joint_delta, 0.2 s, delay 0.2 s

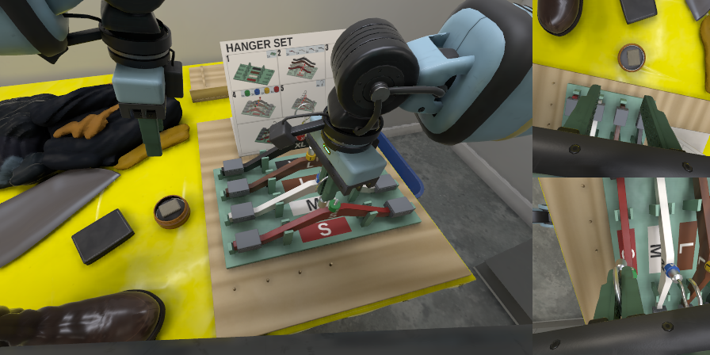R joints 124 34 -88 118 -83 92 -24, 417 -112 208, -1 0 -100, 95 31 -1, 4. L joints 140 30 -98 100 107 -103 -10, 479 159 285, -4 22 -98, 98 20 0, 48. Torso joints 389. Base. Head -2 52. Camera 196 -3 535, 61 -2 -79, -4 -100 0

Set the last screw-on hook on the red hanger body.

R500552512477504521355496
